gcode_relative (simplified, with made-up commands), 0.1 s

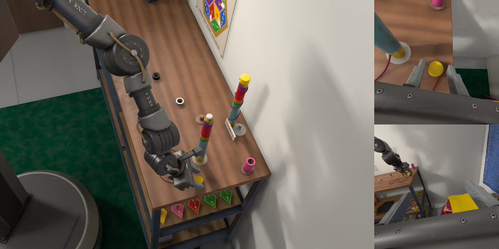R 334 -367 165, 83 55 -13, 56 -83 2, 110. L 636 162 30, 54 26 -80, 43 -90 0, 43. Base. Camera 663 -408 1218, -8 53 -84, 96 28 8

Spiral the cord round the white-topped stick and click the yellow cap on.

T2 G91 G1 X-0.3 Y0.6 Z-0.5
